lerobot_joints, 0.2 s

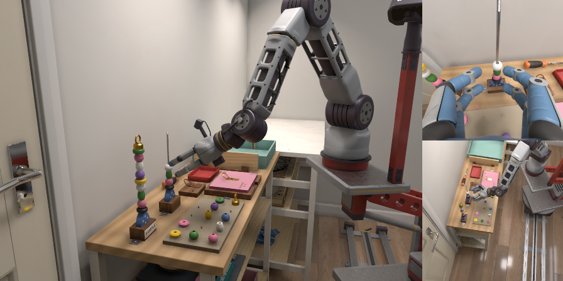R joints -32 36 116 -98 48 -123, 898 165 932, 74 -40 -54, -48 -88 -1, 36, tips 18 -26 146, 18 26 147, -18 27 147, -18 -26 147. Torso joints 381. Base. Camera 899 1131 1243, -9 -97 -24, -100 10 -1
{"j1.pos": -32.3, "j2.pos": 36.0, "j3.pos": 115.6, "j4.pos": -98.4, "j5.pos": 47.7, "j6.pos": -123.3, "grip.pos": 29, "thumb_x.pos": 18.4, "thumb_y.pos": -25.9, "thumb_z.pos": 146.5, "index_x.pos": 18.4, "index_y.pos": 26.1, "index_z.pos": 146.6, "middle_x.pos": -18.4, "middle_y.pos": 26.5, "middle_z.pos": 146.6, "ring_x.pos": -18.4, "ring_y.pos": -26.4, "ring_z.pos": 147.0, "t1.pos": 380.7, "forward.pos": 0.0, "left.pos": 0.0, "turn_left.pos": 0.0}

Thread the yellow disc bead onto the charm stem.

{"j1.pos": -36.6, "j2.pos": 40.5, "j3.pos": 109.0, "j4.pos": -89.0, "j5.pos": 51.6, "j6.pos": -127.0, "grip.pos": 29, "thumb_x.pos": 18.4, "thumb_y.pos": -25.7, "thumb_z.pos": 146.6, "index_x.pos": 18.4, "index_y.pos": 25.7, "index_z.pos": 146.6, "middle_x.pos": -18.4, "middle_y.pos": 26.2, "middle_z.pos": 146.5, "ring_x.pos": -18.4, "ring_y.pos": -27.1, "ring_z.pos": 146.5, "t1.pos": 380.6, "forward.pos": 0.1, "left.pos": 0.1, "turn_left.pos": 0.0}
